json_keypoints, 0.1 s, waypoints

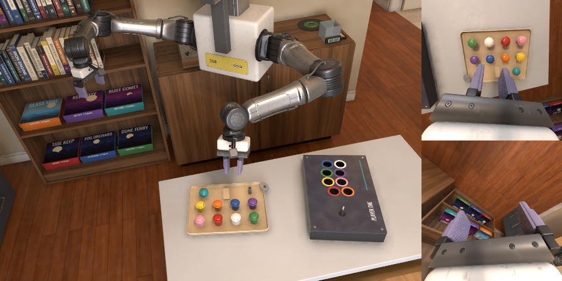R 534 -360 1090, 1 2 -100, 100 7 2, 94. L 628 312 1009, 36 12 -93, 29 -96 -1, 30. Base. Camera 1331 727 1860, -62 -43 -66, -50 86 -10
{"right": {"points": [531.8, -362.2, 1209.6, 476.7, -364.3, 1088.8, 590.4, -356.0, 1090.6]}, "left": {"points": [585.1, 298.1, 1120.4, 635.0, 288.0, 1008.9, 620.7, 335.9, 1009.4]}, "base": [0.0, 0.0, 0.000]}

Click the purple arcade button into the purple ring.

{"right": {"points": [531.9, -362.2, 1209.7, 476.8, -364.3, 1088.9, 590.5, -356.0, 1090.6]}, "left": {"points": [584.0, 303.2, 1104.7, 638.8, 296.7, 995.2, 621.3, 343.6, 995.1]}, "base": [-0.1, 0.0, -0.001]}
